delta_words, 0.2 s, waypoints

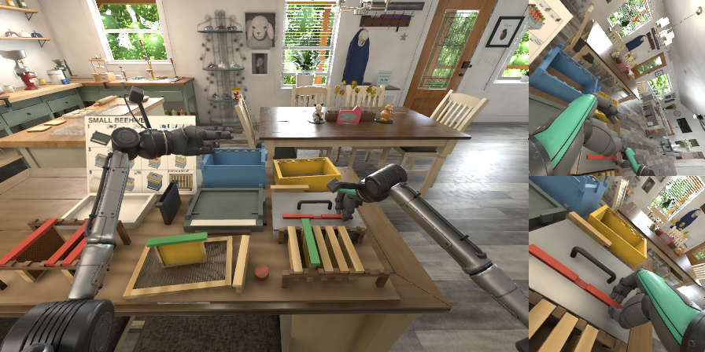R 240 440 478, 0 100 0, -2 0 100, 10, tips 15 34 124, 24 60 125, 6 60 125, -10 40 60, -21 40 55. L -97 197 515, 100 0 1, 1 -31 -95, 29, tips 15 -25 124, 24 -69 125, 6 -69 125, -10 -40 66, -21 -39 60. Base. Head 0 30. Camera 1421, 0 53 85, 100 0 0

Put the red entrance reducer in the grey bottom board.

R right 8 up 2 close 10t500506498i499498499m501497499r500501497l500501498 L right 0 close 1t500500500i500500500m500500500r500500500l501500500 B500500500
